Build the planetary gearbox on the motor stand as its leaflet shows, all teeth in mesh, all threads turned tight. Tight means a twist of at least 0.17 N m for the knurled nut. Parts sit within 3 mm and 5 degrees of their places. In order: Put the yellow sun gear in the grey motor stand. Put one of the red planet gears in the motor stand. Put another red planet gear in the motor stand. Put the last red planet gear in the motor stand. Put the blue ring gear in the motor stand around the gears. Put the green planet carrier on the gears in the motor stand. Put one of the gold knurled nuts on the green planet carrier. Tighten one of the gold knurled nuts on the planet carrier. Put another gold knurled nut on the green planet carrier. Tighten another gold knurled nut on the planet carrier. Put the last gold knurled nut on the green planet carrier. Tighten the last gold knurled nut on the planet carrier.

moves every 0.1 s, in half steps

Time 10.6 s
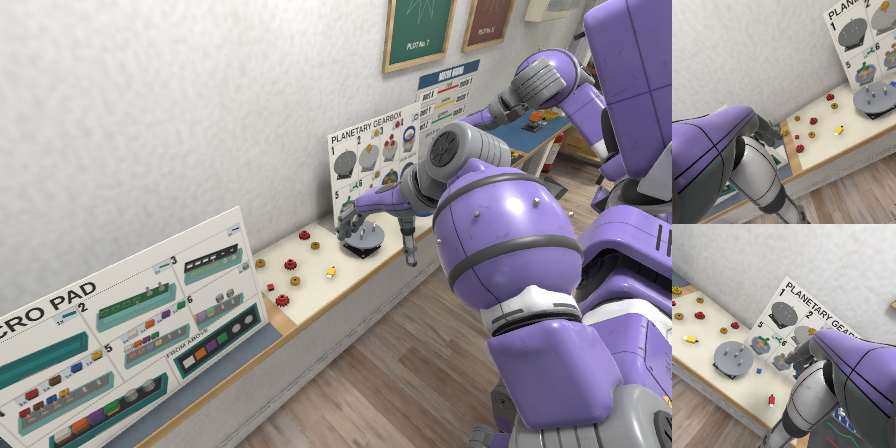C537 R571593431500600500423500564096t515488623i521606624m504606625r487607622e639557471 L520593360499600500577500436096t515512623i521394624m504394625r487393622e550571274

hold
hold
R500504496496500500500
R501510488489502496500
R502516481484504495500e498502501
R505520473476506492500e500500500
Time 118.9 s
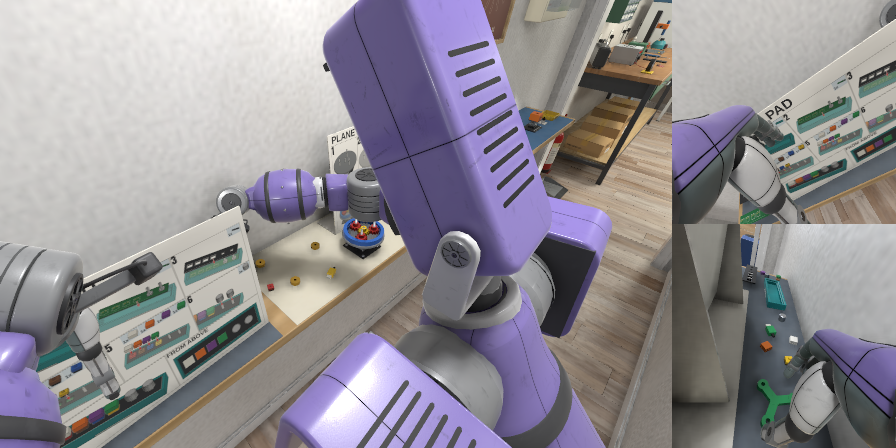C537 R430653383509597478408500461041t515508624i515585625m506543574r490540566e520599407 L431593307500600500576500435096t515512623i521394624m504394625r487393622e460571221

R501534502
R500540500
R499536498
R499528498
R500520500
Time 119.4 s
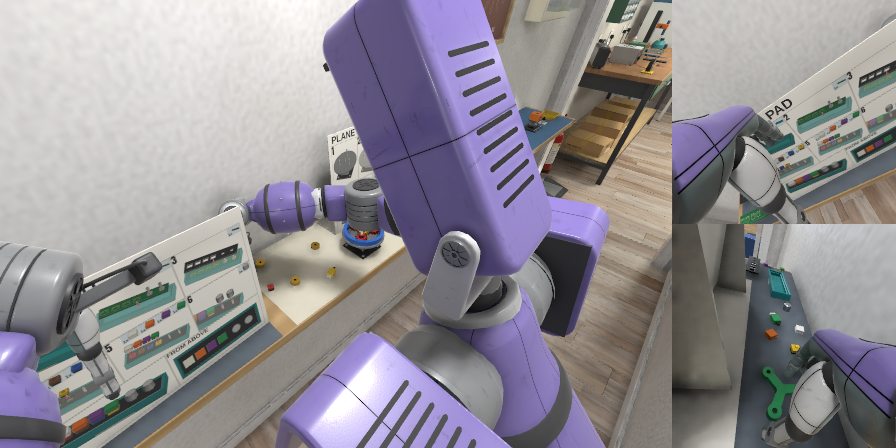C537 R430661383510597478408500461041t515508624i515585625m506543574r490540566e519605405 L431593307500600500576500435096t515512623i521394624m504394625r487393622e460571221

R501510502
R500504500
hold
R500502500
Rt500503500i500497500
Rt500505500i500494500
hold
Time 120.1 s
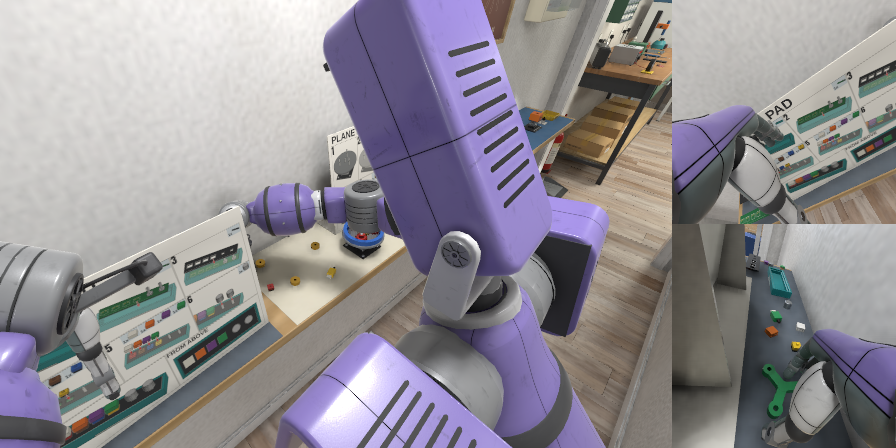C537 R430663384510597478408500461039t515509624i515582625m506543574r490540566e519605404 L431593307500600500576500435096t515512623i521394624m504394625r487393622e460571221

Ri500495500
Rt499505500i500495500
Ri500495500
Rt500505500i500495500
Rt500505500i500495500
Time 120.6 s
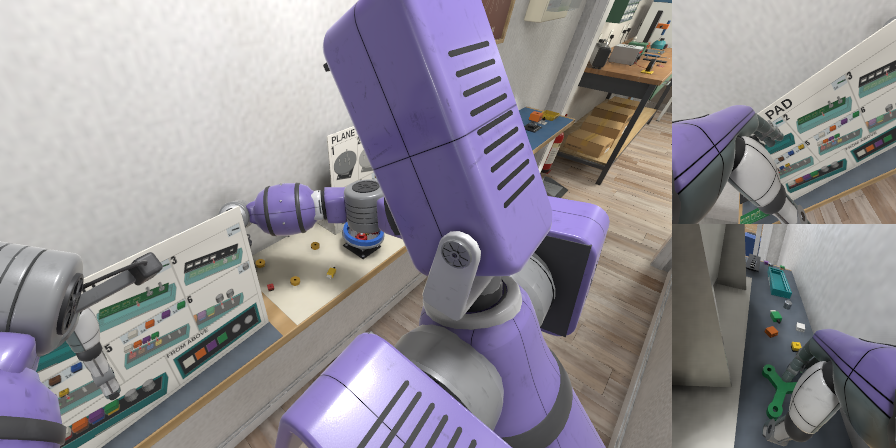C537 R430663384510597478408500461033t515511624i515576625m506543574r490540566e519605404 L431593307500600500576500435096t515512623i521394624m504394625r487393622e460571221

Ri500495500
Rt500505500i500495500
Rt500505500i500495500
Rt500501500i500497500
Rt500504500i501495499
Rt500509499i501491498m500500498r500500498
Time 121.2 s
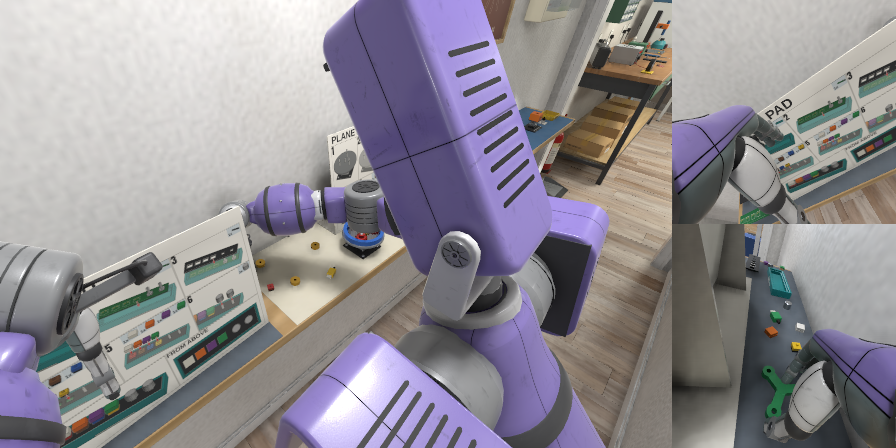C537 R430663384509597478408500461029t515514624i515572625m506543574r490540566e519605404 L431593307500600500576500435096t515512623i521394624m504394625r487393622e460571221

Rt500513498i501488497m501500497r500500497
Rr500500497
Ri501489498m500500497r500500497
Rm500500497r500500497
Rt500513499m500500497r500500497
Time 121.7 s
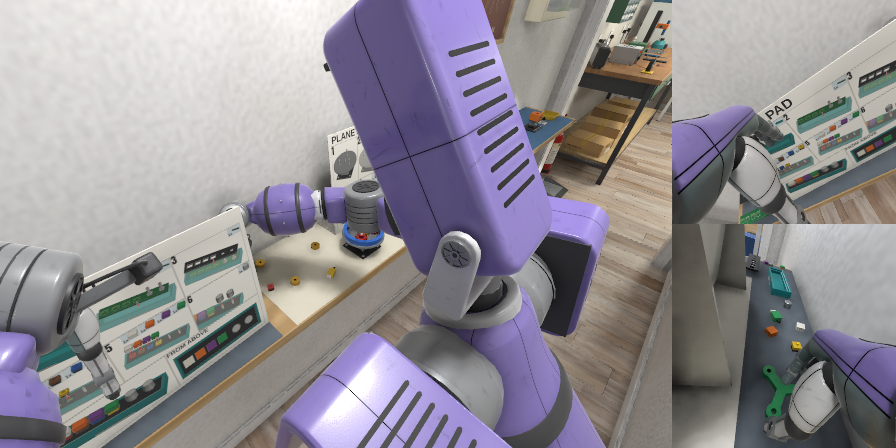C537 R430663384510597478408500461028t515515624i515571625m506543569r490540561e519605404 L431593307500600500576500435096t515512623i521394624m504394625r487393622e460571221

R500498500m500500497r500500497
R504482503
R508464507m500500497r500501497
R518456518t501510498i501490498m500500497
R529458528t501507499i501494499e530470534
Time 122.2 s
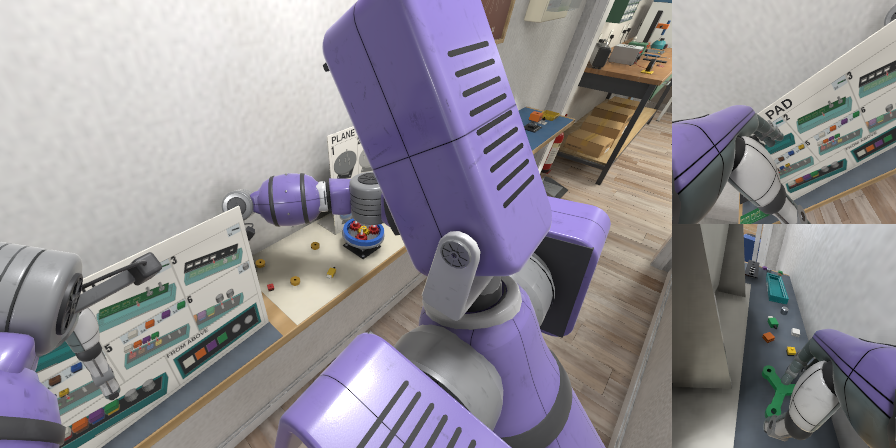C537 R432657385510597478408500461027t515515624i515571625m506543565r490541557e521602408 L431593307500600500576500435096t515512623i521394624m504394625r487393622e460571221

R547466546t500506499m500501499r500502500
R563474560m500501501r500501501
R571478567t500508500
R577478569t500509499i500492498
R580478563t501511499i501491498m500500499r500501499e578484540
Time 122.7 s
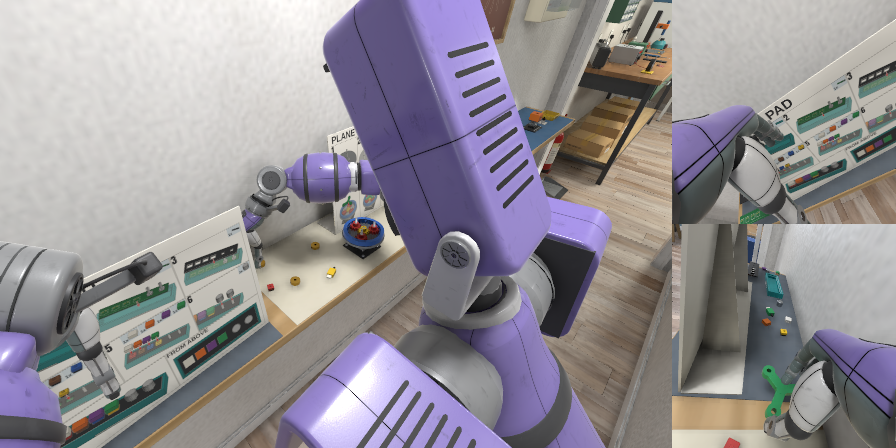C537 R450649403509597478408500461028t515515624i515572625m506544565r490542558e538598420 L431593307500600500576500435096t515512623i521394624m504394625r487393622e460571221

R590476560499502498500i501490498
R600474558499504498500t501512498i502489498m500501498
R611470557499504498500r499500499
R616470554499504498500e613482520
R618468553500506500500i501488498e611480512
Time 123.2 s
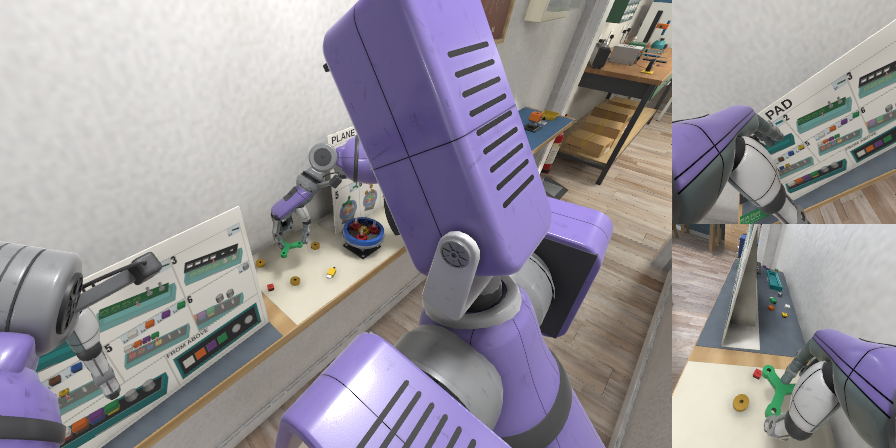C537 R479641418508597478407500464028t515516624i516572625m506545563r489543556e566594428 L431593307500600500576500435096t515512623i521394624m504394625r487393622e460571221

R615470552499506498500e610486501
R615470552497504499500e602490494
R615472552497504499500e598490487
R608476552499504498500e583492483
R594488550499504498500e565496483
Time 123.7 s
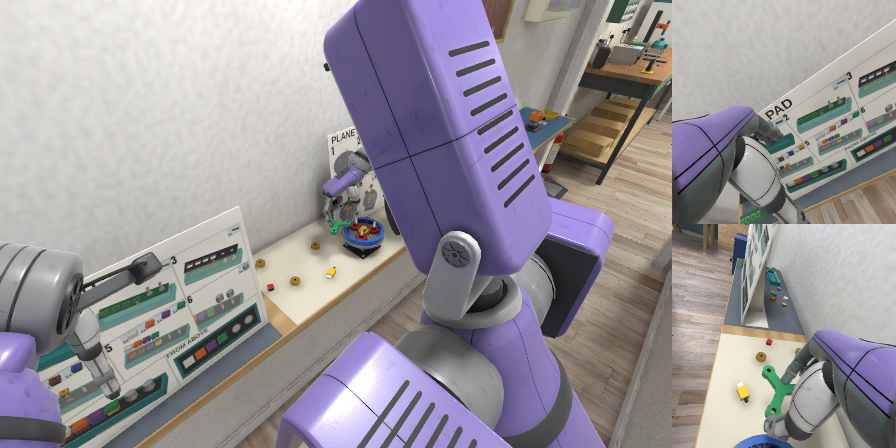C537 R509634431507597477405500469028t515516624i515572625m506545563r489543556e593591426 L431593307499600500576500435096t515512623i521394624m504394625r487393622e460571221

R578500546e550498484
R562514541e536504487
R555520540t501510499i501490498e525500492
R544524534t501506500i500494499
R534520528t501505500i500495499m500499501r501500501
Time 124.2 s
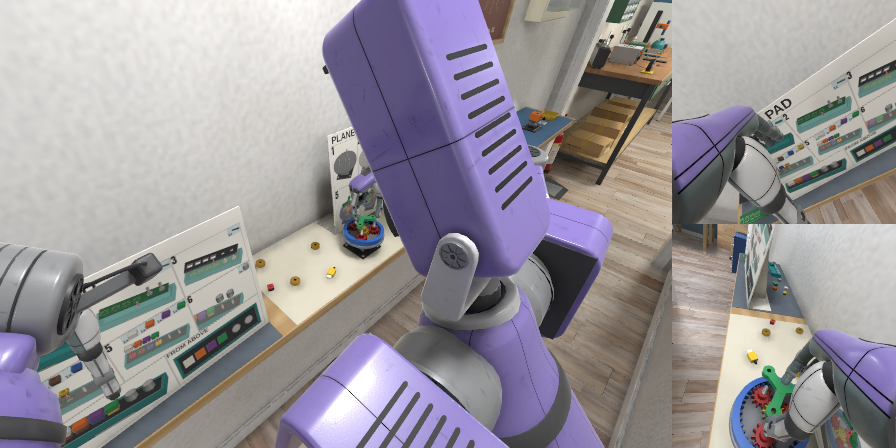C537 R524638442507597476405500470029t516515624i515572625m506545563r489543556e603591423 L431593307500600500576500435096t515512623i521394624m504394625r487393622e460571221

R519512515t500506499m500499502r501499502
Rt500508499i501494499
Rt500509499i501492499
Rt500510499i501490498m500500499r500501499
Rt500512499i501489498
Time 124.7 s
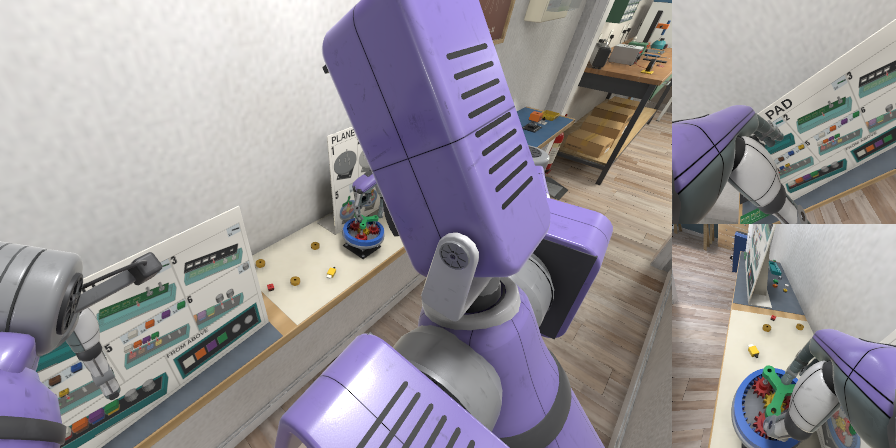C537 R526639443507597476405500469028t516515624i515572625m506544564r490542557e604591423 L431593307500600500576500435096t515512623i521394624m504394625r487393622e460571221

R496502502i502488498
R494506501m500501499r500500499
R496510500t500508499i501492499
R500510500t500505499i500495499
R500510500m500499502r500499502
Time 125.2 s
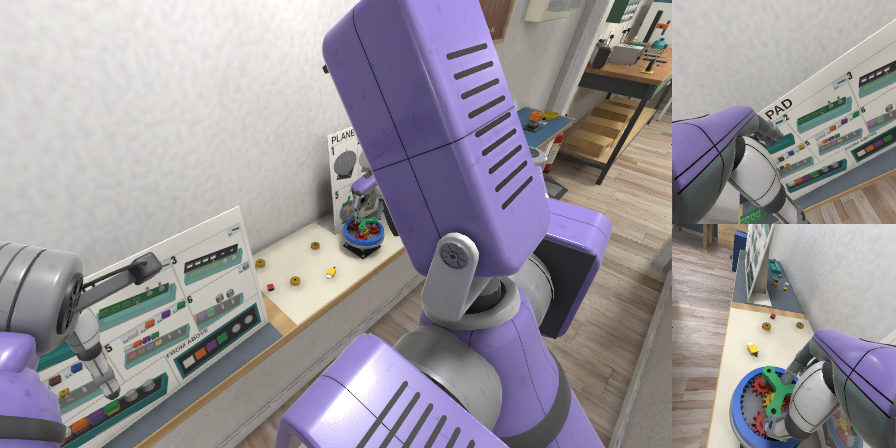C537 R525641443507597476405500470029t515515624i515572626m506545563r490543556e603592423 L431593307500600500576500435096t515512623i521394624m504394625r487393622e460571221

R500508500m500499503
R500506500i501495499
Rt501508500i501494499
Rt501509500i501493499
Rt501510499i501492498m500500499r500501499
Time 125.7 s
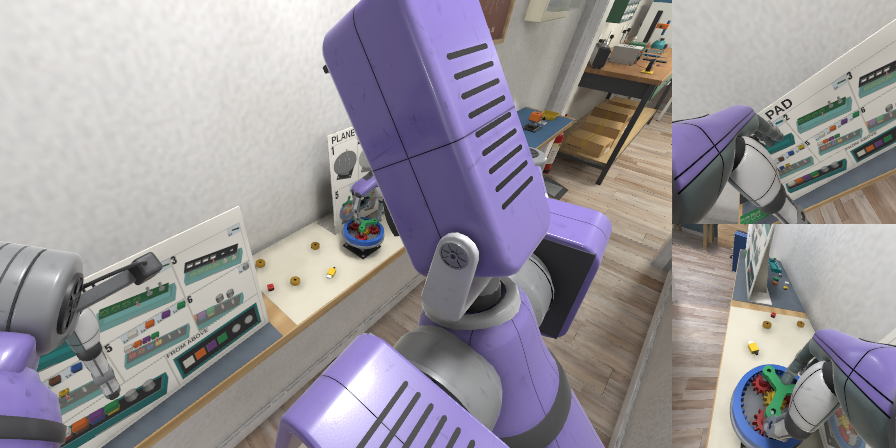C537 R525642443508597476405500469028t515515625i515572625m506544566r490542558e603592423 L431593307500600500576500435096t515512623i521394624m504394625r487393622e460571221

Rt500512498i501490498m500500498
R500506500t500508499i501494499r500501498
R500510500t500509499i501493499
R500514500t501510499i501491499m500501499
R500514500t501511499i501490498
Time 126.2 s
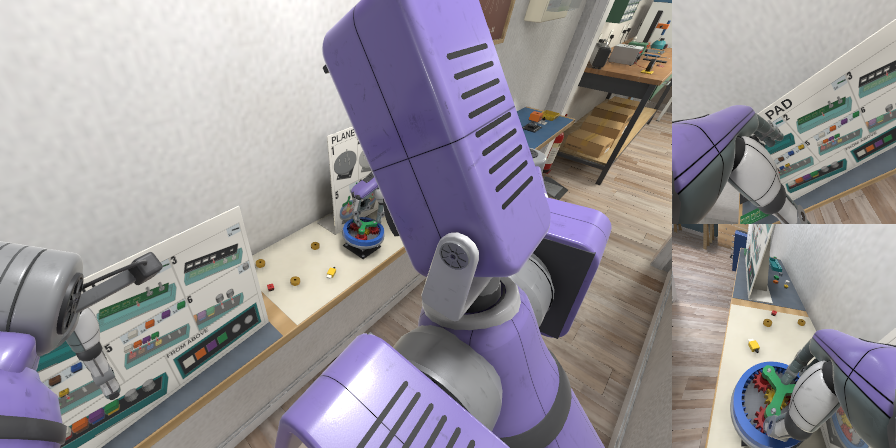C537 R525645443508597476405500469028t515515624i515572626m506545564r490543556e603593423 L431593307500600500576500435096t515512623i521394624m504394625r487393622e460571221

Rt501512499i501488498
Rt501509499i501492498m500500499
Rt500506499i500495499m500499500r500500501
Rm500499502r500499502
hold
R500502500502500499500t500508500i501493499
